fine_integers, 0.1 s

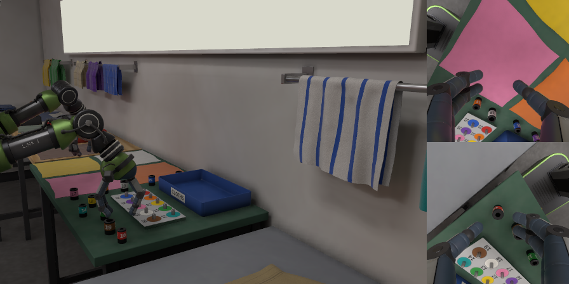R 363 -290 93, 0 0 -100, -85 53 0, 44, tips 0 -31 146, 12 30 146, -12 30 146. L 416 268 134, 0 0 -100, 85 53 0, 45, tips 0 32 145, 12 -30 147, -12 -30 147. Base. Camera 41 -1241 487, 53 82 -21, 84 -54 0
36252,-28995,9327,15171,-27493,-21,4394,0,-3098,14560,1152,3007,14628,-1151,3007,14628,41554,26780,13405,15203,27480,-19,4496,0,3171,14533,1151,-3036,14672,-1151,-3036,14672,0,0,0

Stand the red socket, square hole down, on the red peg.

36262,-28922,8383,15168,-27495,-22,2837,0,-1898,14260,1152,2207,14528,-1151,2207,14528,41553,26781,13374,15202,27478,-17,4532,0,3196,14538,1152,-3066,14678,-1151,-3066,14678,11,3,1
